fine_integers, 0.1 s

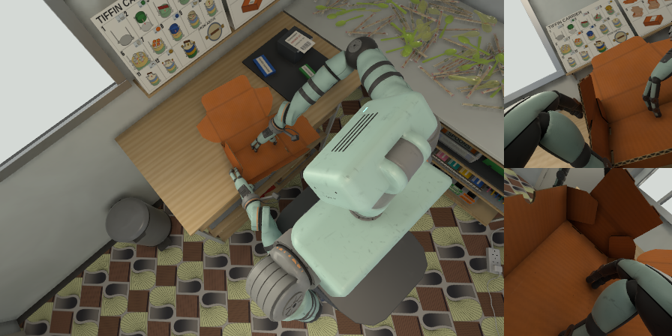R 437 -73 774, 1 1 -100, 39 92 2, 72, tips 13 -3 105, 18 82 105, 4 82 106. L 374 90 834, 48 -35 -80, -88 -14 -46, 81, tips 13 10 104, 18 -87 105, 3 -88 105. Base. Camera 67 208 1764, 32 -17 -93, -66 -75 -9
43744,-7348,77443,6247,30708,264,7223,1272,-270,10458,1760,8195,10525,364,8232,10560,37352,8959,83447,-21061,20054,-9537,8060,1275,959,10355,1784,-8676,10505,350,-8804,10537,0,0,0

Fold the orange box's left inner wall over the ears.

43634,-7273,76594,6239,30822,19,7182,1352,20,10485,1764,8210,10523,438,8695,10651,39280,8548,83541,-21225,20129,-9440,8060,1283,920,10382,1828,-8646,10549,356,-8793,10564,3,-10,-1
